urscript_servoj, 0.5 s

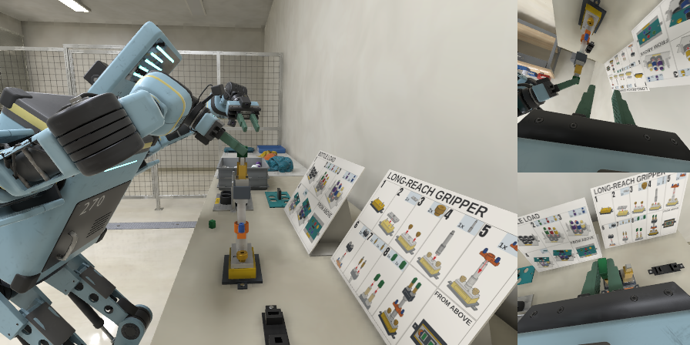R joints 140 28 -77 119 -118 94 80, 532 -56 321, 79 12 -61, 15 -99 0, 13. L joints 152 58 -90 105 -54 56 -16, 532 165 368, 36 -74 -57, 90 44 0, 31. Torso joints 325. Base. Camera 632 -780 407, -8 98 -20, 100 8 1
servoj([2.4468, 0.4847, -1.3366, 2.0735, -2.0625, 1.6399, 1.3882]) # right
rq_move(224) # right
servoj([2.6453, 1.0191, -1.5746, 1.8280, -0.9494, 0.9779, -0.2731]) # left
rq_move(182) # left
set_torso([0.325])
set_base([0.000, 0.000, 0.0000])

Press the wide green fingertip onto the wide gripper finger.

servoj([2.4245, 0.4886, -1.3502, 2.0897, -2.0893, 1.6317, 1.4024]) # right
rq_move(255) # right
servoj([2.6449, 1.0179, -1.5747, 1.8262, -0.9492, 0.9781, -0.2739]) # left
